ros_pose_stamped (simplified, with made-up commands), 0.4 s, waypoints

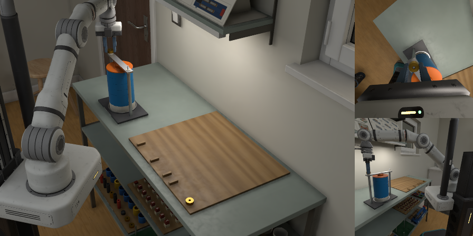R 21 689 264, 0 1 -100, 95 31 0, 27. Base. Camera 764 -1030 1099, -20 81 -54, 97 25 0
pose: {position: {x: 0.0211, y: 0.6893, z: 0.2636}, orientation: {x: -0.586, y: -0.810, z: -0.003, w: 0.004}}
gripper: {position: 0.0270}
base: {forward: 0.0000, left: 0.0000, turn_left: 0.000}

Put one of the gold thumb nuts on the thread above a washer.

pose: {position: {x: 0.0208, y: 0.6891, z: 0.2626}, orientation: {x: -0.586, y: -0.810, z: -0.003, w: 0.004}}
gripper: {position: 0.0420}
base: {forward: 0.0000, left: 0.0001, turn_left: 0.000}
